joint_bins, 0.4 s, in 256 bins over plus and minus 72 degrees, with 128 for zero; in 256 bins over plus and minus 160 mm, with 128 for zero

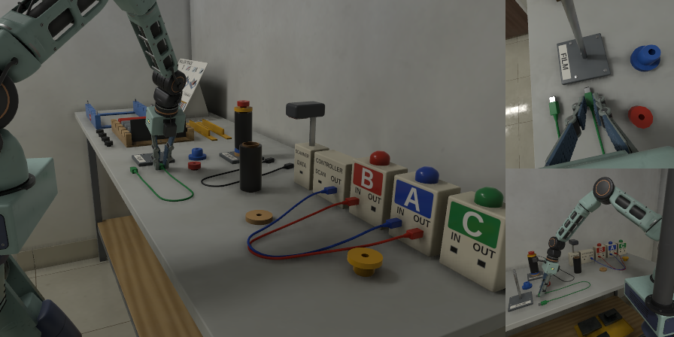R joints -42 48 18 93 13 27 -66, 304 549 874, -12 39 -91, 95 31 0, 16. Torso joints 374. Base. Camera 330 -764 1244, 18 94 -29, 98 -19 0

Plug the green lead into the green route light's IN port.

128 124 128 129 128 130 130 0 128 128 128 128
